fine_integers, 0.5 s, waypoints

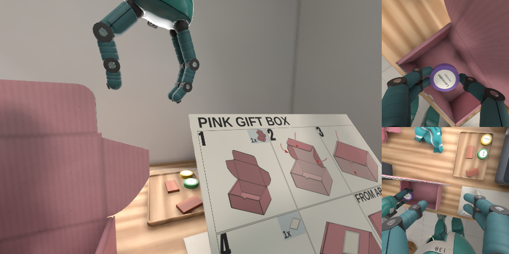R 367 -156 307, 24 7 -97, -25 -96 -13, 70, tips 0 -44 145, 12 43 146, -12 43 147. L 419 63 127, 20 -5 -98, 42 -90 13, 48, tips 0 33 145, 12 -32 147, -12 -33 147. Base. Head -43 5. Camera 175 -63 265, 73 -68 -10, -68 -73 0
36710,-15628,30745,-29928,3999,-3494,6976,0,-4406,14539,1151,4277,14643,-1152,4283,14677,41859,6328,12720,29621,6689,2846,4783,0,3261,14530,1151,-3187,14659,-1152,-3277,14687,0,0,0,-7512,951

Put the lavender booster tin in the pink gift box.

36710,-15632,30746,-29926,4000,-3495,7050,0,-4510,14537,1151,4310,14645,-1152,4336,14670,43066,6359,8436,30326,6774,2098,3290,0,2325,14347,1151,-2536,14556,-1152,-2506,14578,2,18,0,-7512,951
